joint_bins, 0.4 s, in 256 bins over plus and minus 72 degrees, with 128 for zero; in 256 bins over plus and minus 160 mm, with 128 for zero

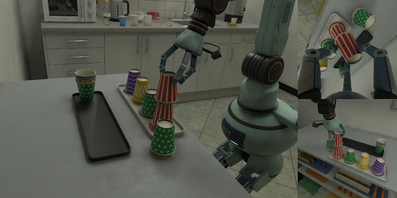R joints -8 -14 123 -3 37 2, 396 51 1040, 41 5 -91, 90 11 41, 55, tips 0 -35 146, 31 18 147, -31 17 147. Torso joints 181. Base. Camera 756 667 1306, -37 -82 -44, -92 38 7

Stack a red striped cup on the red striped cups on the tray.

129 127 129 129 128 126 72 128 128 128 128 128 128 129 128 127 128 128 128 128
